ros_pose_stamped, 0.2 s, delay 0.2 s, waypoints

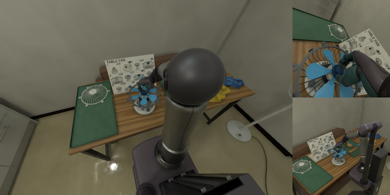R 459 6 185, -1 0 -100, 69 73 0, 22, tips 14 28 124, 24 65 125, 6 64 125, -10 40 60, -21 40 55. Base. Camera 12 131 707, 59 -18 -79, -30 -95 0
pose: {position: {x: 0.4586, y: 0.0063, z: 0.1852}, orientation: {x: -0.369, y: -0.929, z: 0.001, w: 0.003}}
gripper: {position: 0.0221}
thumb: {thumb_x: 0.0144, thumb_y: 0.0276, thumb_z: 0.1240}
index: {index_x: 0.0237, index_y: 0.0651, index_z: 0.1247}
middle: {middle_x: 0.0059, middle_y: 0.0642, middle_z: 0.1247}
ring: {ring_x: -0.0096, ring_y: 0.0396, ring_z: 0.0602}
little: {little_x: -0.0213, little_y: 0.0398, little_z: 0.0546}
base: {forward: 0.0000, left: 0.0000, turn_left: 0.000}

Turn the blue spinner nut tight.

pose: {position: {x: 0.4585, y: 0.0072, z: 0.1853}, orientation: {x: -0.547, y: -0.837, z: 0.001, w: 0.003}}
gripper: {position: 0.0071}
thumb: {thumb_x: 0.0177, thumb_y: 0.0481, thumb_z: 0.1174}
index: {index_x: 0.0221, index_y: 0.0565, index_z: 0.1221}
middle: {middle_x: 0.0059, middle_y: 0.0577, middle_z: 0.1217}
ring: {ring_x: -0.0096, ring_y: 0.0406, ring_z: 0.0572}
little: {little_x: -0.0213, little_y: 0.0408, little_z: 0.0526}
base: {forward: -0.0004, left: -0.0008, turn_left: 0.000}
